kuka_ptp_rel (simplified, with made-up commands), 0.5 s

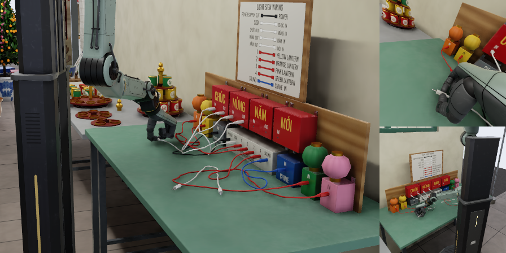R joints -70 -13 89 -13 -39 42, 219 385 8, -15 17 -97, 77 64 -1, 0, tips 22 42 128, 25 66 130, 8 53 86, -13 48 76. Torso joints 834. Base. Camera 313 -1598 546, 1 97 -23, 100 -1 2

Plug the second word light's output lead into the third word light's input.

PTP_REL {A1 -3.08, A2 -3.52, A3 15.24, A4 -12.45, A5 -24.19, A6 17.15}
GRIP(0.1)
SET_thumb({thumb_x 0.8, thumb_y 3.5, thumb_z -1.0})
SET_index({index_x 0.3, index_y -2.6, index_z -0.7})
SET_middle({middle_x 0.1, middle_y 0.0, middle_z -2.1})
SET_ring({ring_x 0.0, ring_y 1.0, ring_z -0.9})
